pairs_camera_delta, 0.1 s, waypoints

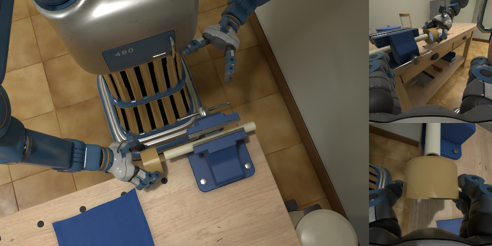R -102 108 940, 75 15 64, 31 77 -55, 71, tips 0 -47 116, 15 46 117, -15 46 117. L 67 -172 981, -48 85 -23, -88 -47 12, 115, tips 0 72 116, 16 -70 117, -15 -70 117. Camera 1007, 1 -25 -97

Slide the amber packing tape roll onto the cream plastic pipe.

R: position x=+40 y=-12 z=+10 rotation rx=+0.0 ry=+0.0 rz=-0.1 grip=-14 thumb thumb_x=+0 thumb_y=+9 thumb_z=-1 index index_x=+0 index_y=-9 index_z=-1 middle middle_x=+0 middle_y=-7 middle_z=+0 | L: position x=+0 y=+0 z=+0 thumb thumb_x=+0 thumb_y=+0 thumb_z=+0 index index_x=+0 index_y=+0 index_z=+0 middle middle_x=-1 middle_y=+0 middle_z=+0
